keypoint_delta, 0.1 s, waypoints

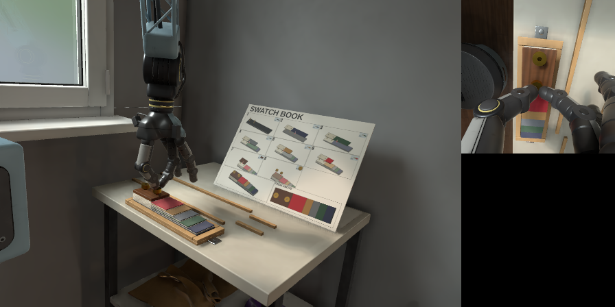R -161 276 778, -1 100 0, 63 0 78, 0, tips 0 -12 176, 30 94 176, 0 11 178, -30 95 176. Camera 1158, 2 24 97, 100 -9 0

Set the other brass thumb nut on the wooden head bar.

R499501499496500505504500496t500523488i500500500m500466480r500500500
